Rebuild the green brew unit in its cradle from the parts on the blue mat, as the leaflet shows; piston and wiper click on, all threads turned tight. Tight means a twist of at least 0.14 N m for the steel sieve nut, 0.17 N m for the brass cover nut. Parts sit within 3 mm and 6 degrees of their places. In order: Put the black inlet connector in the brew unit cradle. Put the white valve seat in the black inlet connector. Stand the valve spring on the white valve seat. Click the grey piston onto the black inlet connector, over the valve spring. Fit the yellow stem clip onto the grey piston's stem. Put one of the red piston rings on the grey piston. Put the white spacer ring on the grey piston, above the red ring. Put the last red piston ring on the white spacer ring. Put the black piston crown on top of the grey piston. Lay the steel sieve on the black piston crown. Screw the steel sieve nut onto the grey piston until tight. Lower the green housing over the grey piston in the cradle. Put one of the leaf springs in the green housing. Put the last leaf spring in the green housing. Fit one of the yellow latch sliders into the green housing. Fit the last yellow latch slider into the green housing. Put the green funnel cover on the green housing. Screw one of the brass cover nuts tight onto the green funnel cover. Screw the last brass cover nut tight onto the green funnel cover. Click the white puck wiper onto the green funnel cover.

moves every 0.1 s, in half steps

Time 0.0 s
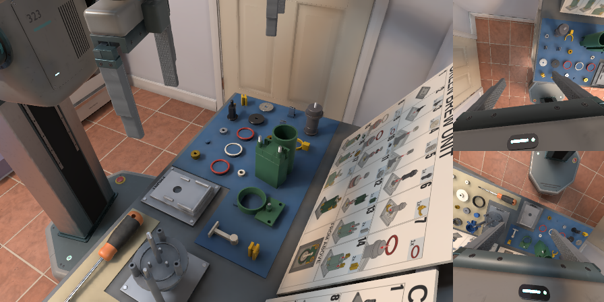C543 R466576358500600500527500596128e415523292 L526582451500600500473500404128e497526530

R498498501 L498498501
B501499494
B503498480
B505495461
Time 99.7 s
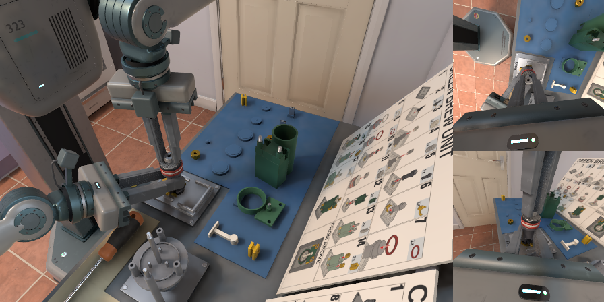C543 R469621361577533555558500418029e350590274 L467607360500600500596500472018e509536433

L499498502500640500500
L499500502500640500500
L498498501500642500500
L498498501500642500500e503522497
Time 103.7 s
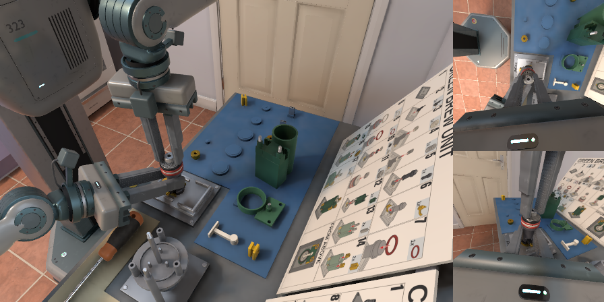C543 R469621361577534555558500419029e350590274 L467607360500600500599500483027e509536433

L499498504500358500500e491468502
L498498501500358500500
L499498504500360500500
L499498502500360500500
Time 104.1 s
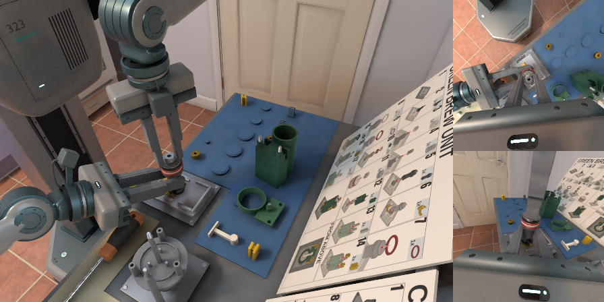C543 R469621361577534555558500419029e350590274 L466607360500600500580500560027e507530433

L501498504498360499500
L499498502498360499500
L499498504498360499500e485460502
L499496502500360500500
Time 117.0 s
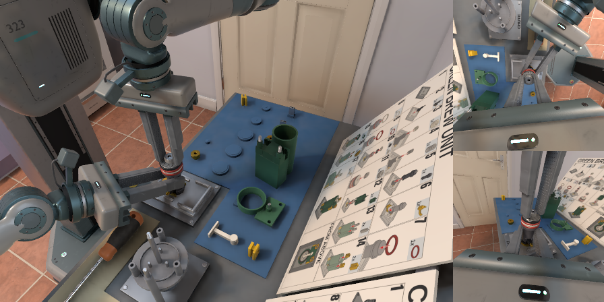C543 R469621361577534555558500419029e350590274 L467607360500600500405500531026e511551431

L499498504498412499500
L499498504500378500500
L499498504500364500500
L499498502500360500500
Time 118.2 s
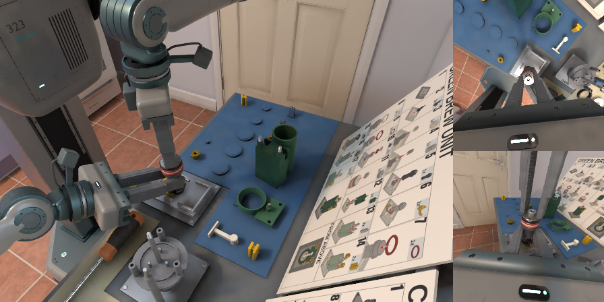C543 R469621361577534555558500419029e350590274 L467607360500600500531500405026e510542433

L498498501500360500500
L499498502500360500500
L499498504498360501500
L499498504498360499500
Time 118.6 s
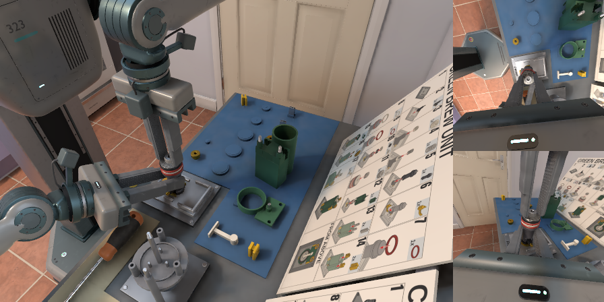C543 R469621361577534555558500419029e350590274 L467607360500600500585500448026e509538433

L499498504498360499500e493470502
L499498502500360500500
L499498502500360500500
L499498502499360502500
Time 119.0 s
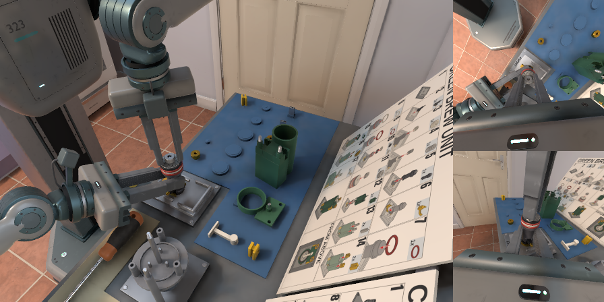C543 R469621361577534555558500419029e350590274 L467607360500600500594500535026e508533433

L499498504498360499500
L499498504498360499500
L499498504500360500500
L499498502500360500500e485462500
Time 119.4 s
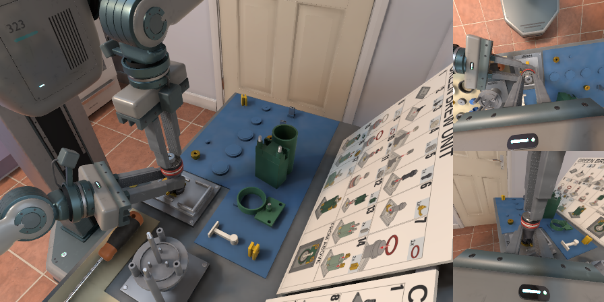C543 R469621361577534555558500419029e350590274 L467608360500600500539500592026e507528434

L499498502500358500500
L499496502500358500500
L499498504500366500500
L499498504500406500500
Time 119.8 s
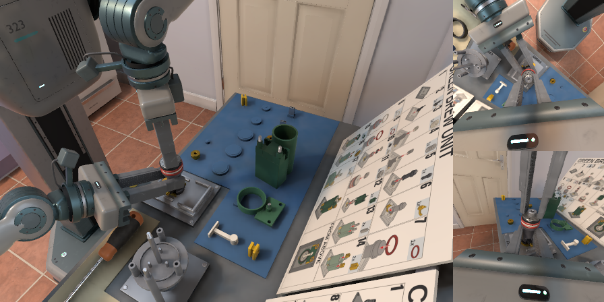C543 R469621361577534555558500419029e350590274 L467607360500600500470500595026e504521434

L499500504500448500500
hold
hold
hold
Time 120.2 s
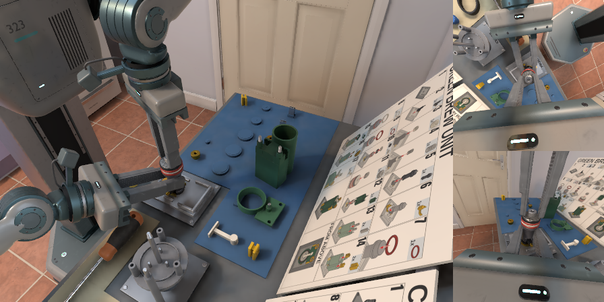C543 R469621361577534555558500419029e350590274 L467608360500600500441500581026e503519434

L499498502498502499487
hold
hold
L499498502500500500492
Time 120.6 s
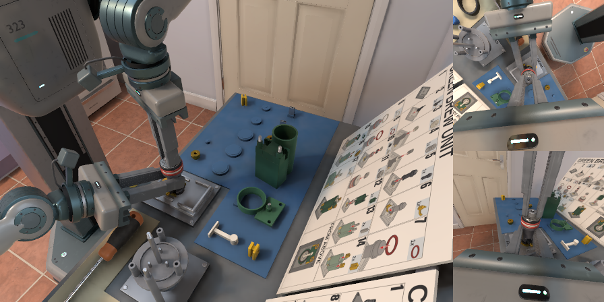C543 R469621361577534554558500418029e350590274 L467608360500600500441500581018e503519434

hold
hold
L499498502500544500500
L499498502500590500500
L499498502500626500500
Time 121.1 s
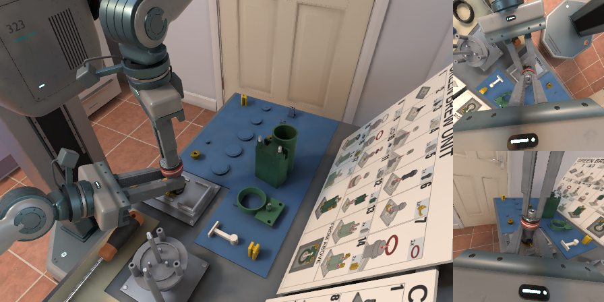C543 R469621361577534554558500418029e350590274 L467608360500600500458500591018e504521434

L499498502500636500500
L499498502498640499500
L499498502500640500500
L499498502500640500500
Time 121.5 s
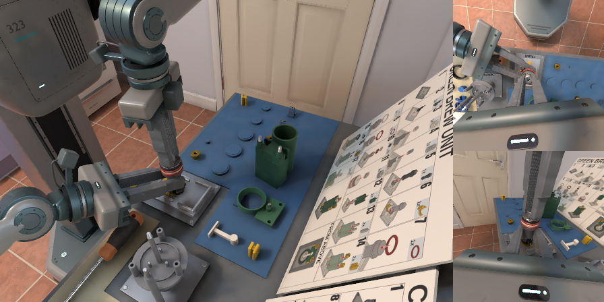C543 R469621361577534555558500418029e350590274 L467608360501600500536500593018e507528434

L499498502500640500500e511532499
L499498502499640502500
L499498502500640500500
L499498504500640500500
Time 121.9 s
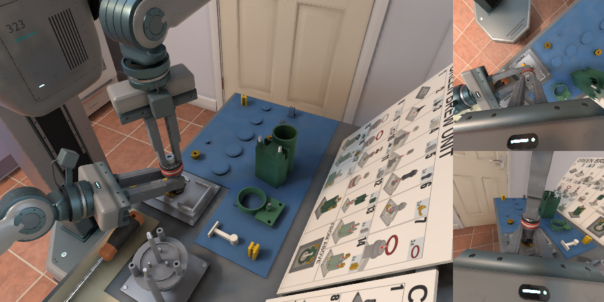C543 R469621361577534555558500418029e350590274 L467608360500600500592500539018e508533433

L499498502500640500500
L499498502500640500500
L499498502500640500500
L499498502500640500500
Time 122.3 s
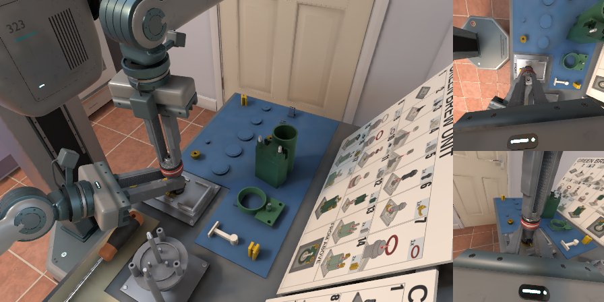C543 R469621361577534555558500418029e350590274 L467608360500600500595500470018e510538433

L499498502500640500500e505526497
L499498502500640500500
L499498502500642500500
L499498502500642500500
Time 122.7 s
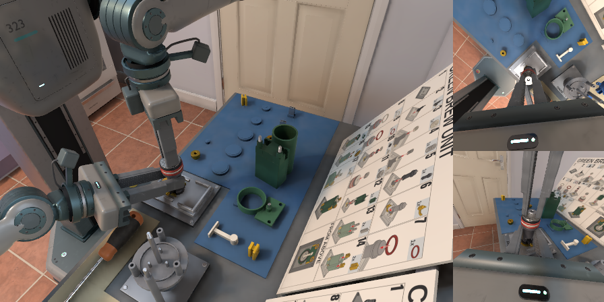C543 R469621361577534555558500418029e350589274 L467608360500600500535500406018e510543433

L499498502500640500500
L499498502500640500500
L499498502500640500500e501514498
L499498502500640500500
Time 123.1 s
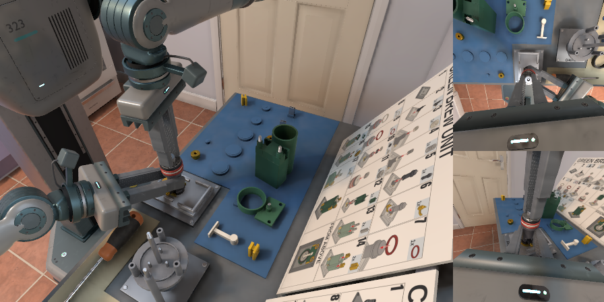C543 R469621361577534555558500418029e350590274 L467608360500600500456500410018e511546432

L499496502500640500500
L499496502500640500500
L499498502499640498500
L499498502498640499500
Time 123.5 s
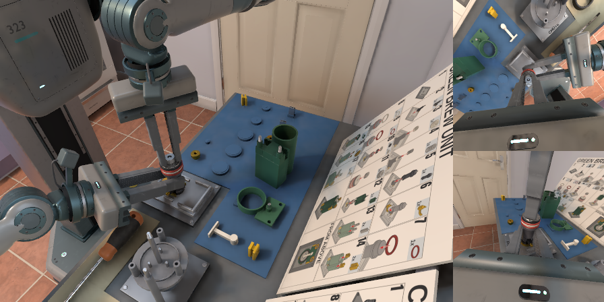C543 R469621361577534555558500418029e350590274 L467608360500600500408500460018e511549432

L499498504498634499500
L499498502500596500500
L499496502501552498510
L499496502501518498509
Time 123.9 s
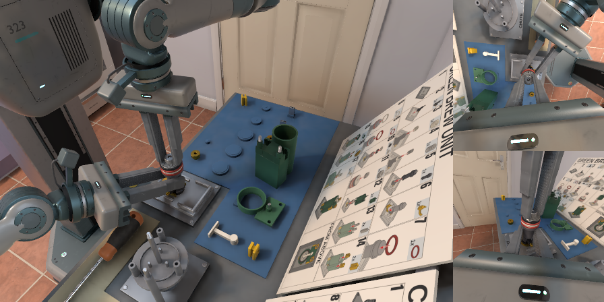C543 R469621361577534555558500419029e350590274 L467608360500600500404500529028e511552431

L499498504500496500500
L499498504498456499500
L499498504498412499500
L499498504500378500500e499482502
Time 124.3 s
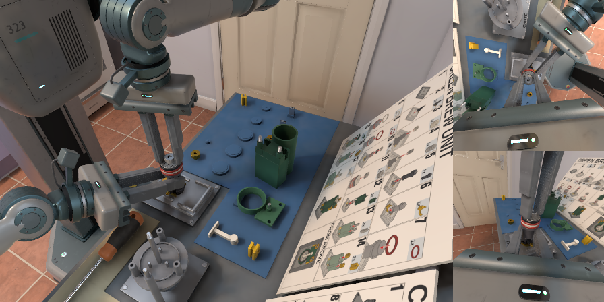C543 R469621361577534555558500419029e350590274 L467608360500600500402500519027e511551431

L499498502500364500500
L499498502500360500500
L499500504500360500500
L499498504499360502500
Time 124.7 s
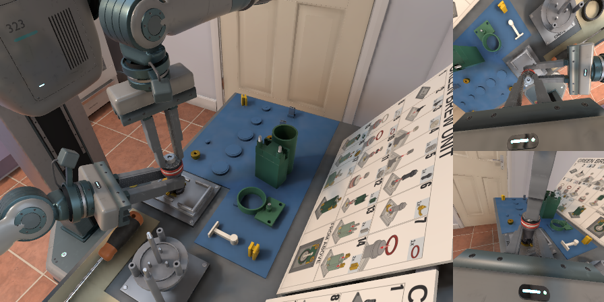C543 R469621361577534555558500419029e350590274 L467608360501600500422501437027e511547432

L499498504498360501500
L499498502498360499500
L499498502500360500500e498480501
L499498502500360500500
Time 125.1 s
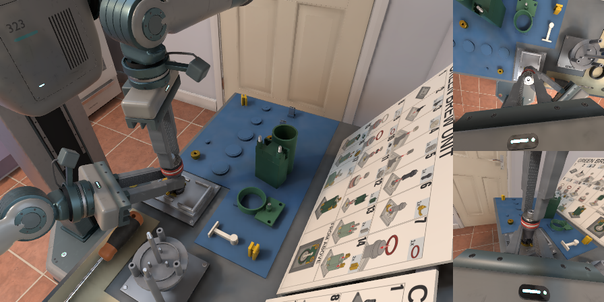C543 R469621361577534555558500419029e350590274 L467608360500600500491500400027e511545432

L499498502500360500500
L499498504498360499500
L499498504498360499500
L499498504498360499500e496474505
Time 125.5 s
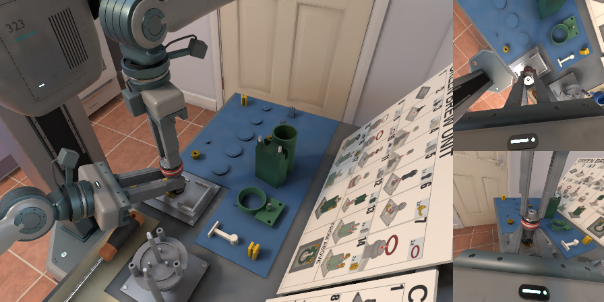C543 R469621361577534555558500419029e350590274 L467608360500600500558500419027e510541433

L499498502499360502500
L499498502499360502500
L499498502500360500500
L499498502498360499500
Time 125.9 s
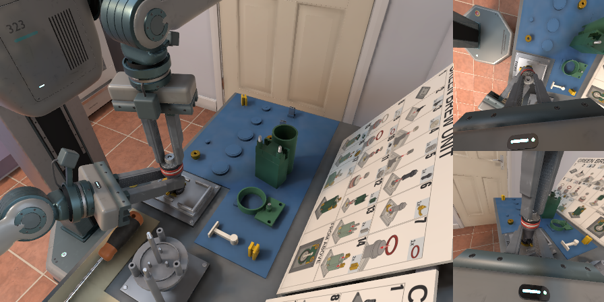C543 R469621361577534555558500419029e350590274 L467608360500600500600500496027e509536433

L497498503498360499500
L499496504498360499500e491466502
L499498504500360500500
L499498502500360500500
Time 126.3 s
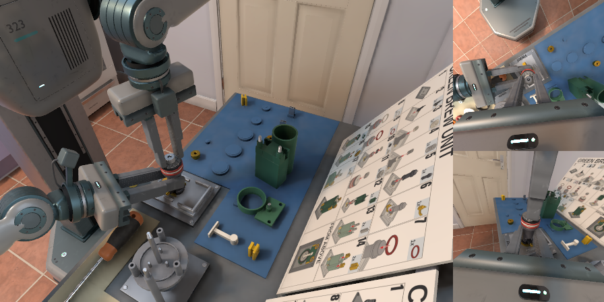C543 R469621361577534555558500419029e350590274 L467608360500600500572500569027e508531434

L499498502500360500500
L499498502500360500500
L499498504500360500500
L499498504498360499500
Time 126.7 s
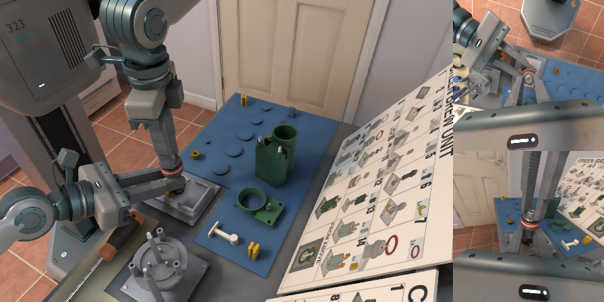C543 R469621361577534555558500419029e350590274 L467608360500600500510500599027e506526434

L499498502498366499500e483460502
L499498504500404500500
L499498502500448500500
L499498502500482500500
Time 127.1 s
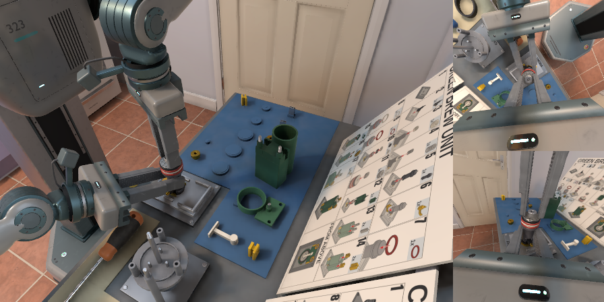C543 R469621361577534555558500419029e350590274 L467608360500600500445500583027e503520434

hold
hold
L499498504500500500473
hold
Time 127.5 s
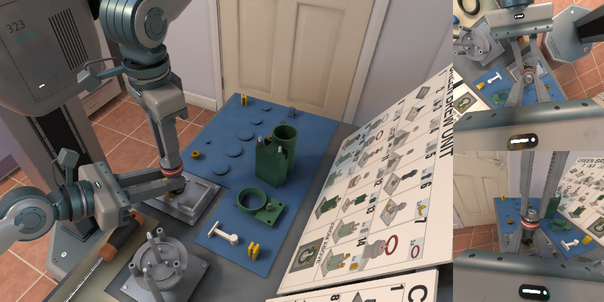C543 R469621361577534555558500419029e350590274 L467608360500600500441500581018e503520434

hold
hold
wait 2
L499498502500546500500
L499498502500590500500
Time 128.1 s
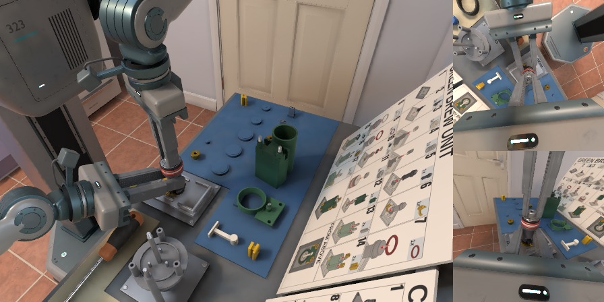C543 R469621361577534555558500419029e350590274 L467608360500600500445500583017e504520434

L499498502500626500500
L499498502500636500500
L499498502500640500500
L499498502500640500500
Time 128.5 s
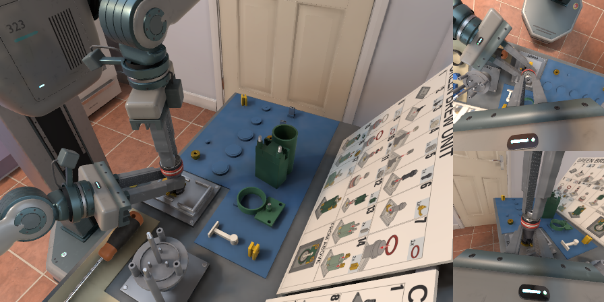C543 R469621361577534555558500418029e350590274 L467608360500600500506500600017e506527433

L499498502500640500500
L499498502500640500500
L499498502500640500500e511534499
L499500502500640500500
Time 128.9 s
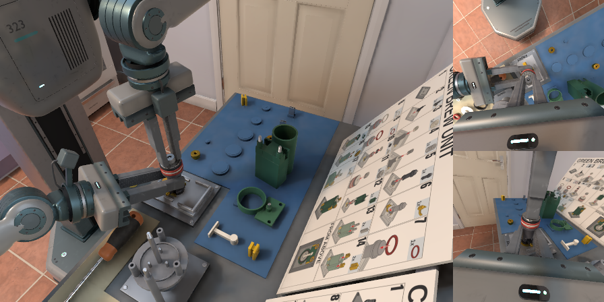C543 R469621361577534555558500418029e350590274 L467608360500600500582500557017e508533433

L499498502500640500500
L499498502500640500500
L499498502500640500500
L499498502500640500500e505526497
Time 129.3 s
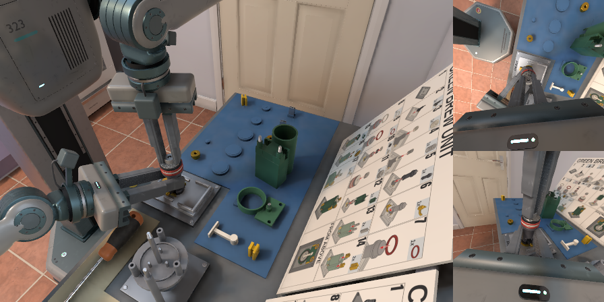C543 R469621361577534554558500418029e350590274 L467608360500600500598500480017e510538433

L499498502500642500500
L499498502500642500500
L499498504500642500500
L499498504500642500500
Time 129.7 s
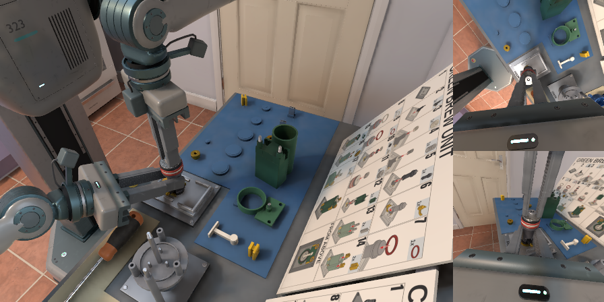C543 R469621361577534554557500418029e349590274 L467608360500600500562500421017e510542433

L499498504500642500500
L498498501500644500500e501518496
L499498502500644500500
L499498502500642500500
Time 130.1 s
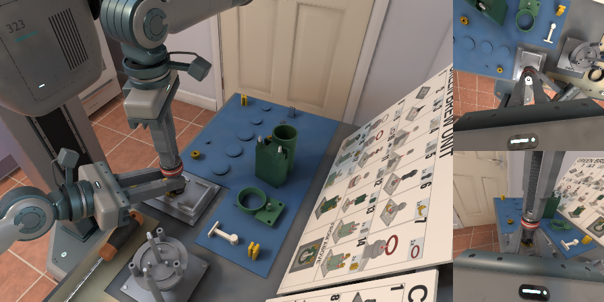C543 R469621361577534554558500418029e350590274 L467608360500600500475500403018e511545432

L499498502500640500500
L499500504501642498500
L499500504499644498500
L499498504500642500500
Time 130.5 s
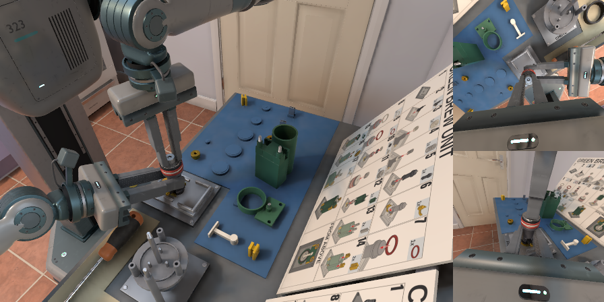C543 R469621361577534554558500418029e350590274 L467608360500600500413500451018e511549432

L499498504500642500500
L499498502500636500500
L499498502500598500500
hold
